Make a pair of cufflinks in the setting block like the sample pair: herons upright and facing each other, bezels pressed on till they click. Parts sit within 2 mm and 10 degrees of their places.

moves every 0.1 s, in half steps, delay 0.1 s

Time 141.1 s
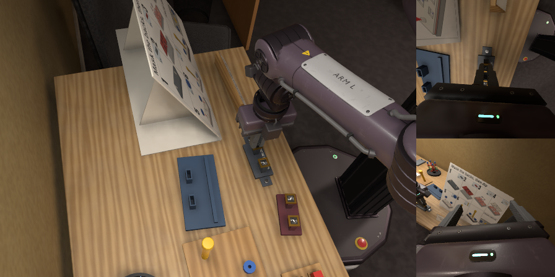C558 R524596445424541450436464568110e630603516 L543678356499600500596501528007e572585293

L503500497e495478504
L502488495e499478498
L506480483
L514478469
L519488456
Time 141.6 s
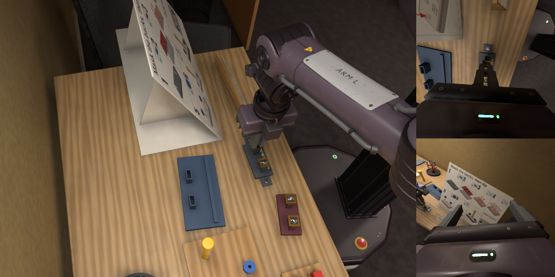C558 R523596445424541450436464568110e630604516 L543676354500600499596500528007e572581292

L520496451
L512504461
L506510476
L505516490
L503518497
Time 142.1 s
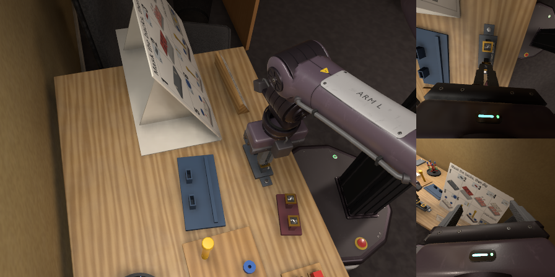C558 R523596444424541450436464568110e630604515 L546677344499600499596501528007e578580284

L502518499
L502518499
L502524499
L504528499
L504528499
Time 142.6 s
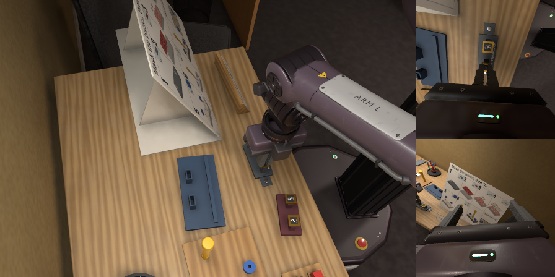C558 R524595445424541450436464568110e630604515 L546678344499600499596501528007e578581285

hold
hold
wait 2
L504516499
L504506499
L504488499
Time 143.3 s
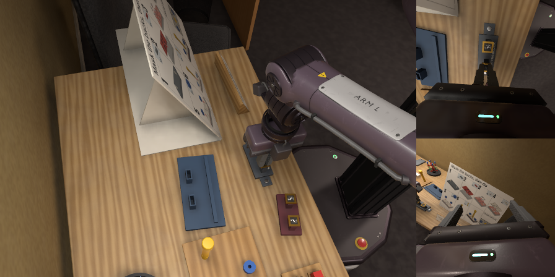C558 R523596445424541450436464568110e630604516 L546678344500600499596501527007e578581285

L502472499503500501540
L499466498503496501540
L496472495505490502540
L489484494513478506540
L483496494518464508540
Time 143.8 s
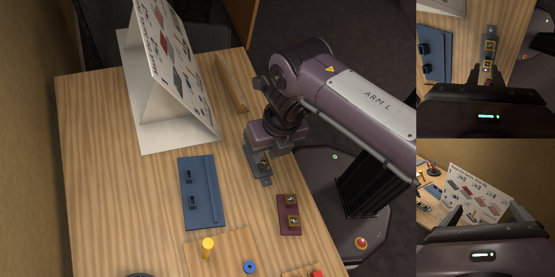C558 R523595445424541450436464568110e630604515 L545672344498600503594501533034e580579282

L474506489525450514539
L464508486529442519500
L463508482529440523500
L461508483526438526500e556516463
L460508481523438530500
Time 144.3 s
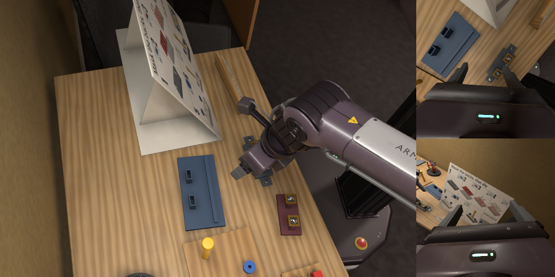C558 R523595444424541450436464568110e630604515 L536674341476595520567501575080e593584271

L460508479519438531500
L458506476513438533500
L461506477510442535500
L465506477506448532500
L472504479504454526500
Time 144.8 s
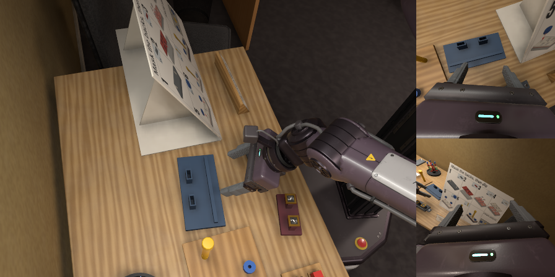C558 R523596444424541450436464568110e630604515 L524676335440580509515501599080e603589266

L480502482501462523500
L486502486498472518500
L492500490498482512500
L496500495498488507500
L499500496
